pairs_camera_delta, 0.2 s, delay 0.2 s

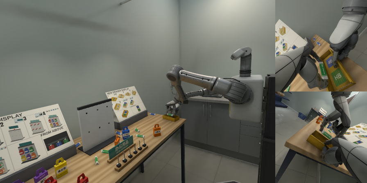R 392 272 1536, -9 100 4, -76 -4 -65, 0, tips 27 85 102, 31 120 131, 5 43 70, -10 41 64. L 325 224 1443, -6 100 5, 70 8 -71, 42, tips 12 -11 134, 17 -89 136, 7 -48 67, -11 -47 60. Base. Camera 553, -7 -98 -17

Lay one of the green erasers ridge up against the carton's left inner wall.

R: position x=+1 y=+3 z=+1 rotation rx=+0.6 ry=+0.1 rz=-0.6 thumb thumb_x=+0 thumb_y=+0 thumb_z=+0 index index_x=-1 index_y=-5 index_z=+1 middle middle_x=+0 middle_y=+0 middle_z=+0 ring ring_x=+0 ring_y=+0 ring_z=+0 | L: position x=+1 y=+5 z=+1 rotation rx=+0.4 ry=+0.0 rz=+0.1 grip=-15 thumb thumb_x=-2 thumb_y=-11 thumb_z=-1 index index_x=+0 index_y=+11 index_z=-1 middle middle_x=+0 middle_y=+0 middle_z=+0 ring ring_x=+0 ring_y=+0 ring_z=+0 | base forward=+0 left=+0 turn_left=+0.0
